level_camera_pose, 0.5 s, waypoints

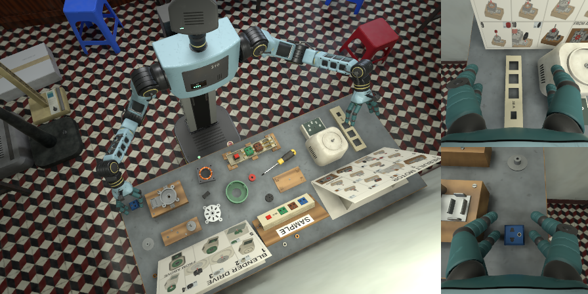R -402 1208 160, 30 75 -59, -89 0 -46, 52, tips 19 -34 131, 19 34 131, -19 34 131, -19 -34 131. L 631 1086 541, 26 74 -62, -92 0 -39, 112, tips 19 66 131, 19 -66 131, -19 -66 131, -19 66 131. Base. Camera 2043, -1 94 34, 100 1 0
R399802290530575441411500454052t500500500i500500500m500500500r500500500 L658771385526574438408500461112t500500500i500500500m500500500r500500500 B500500500

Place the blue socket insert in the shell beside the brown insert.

R399804290530575441411500454046t500505500i500495500m500495500r500505500
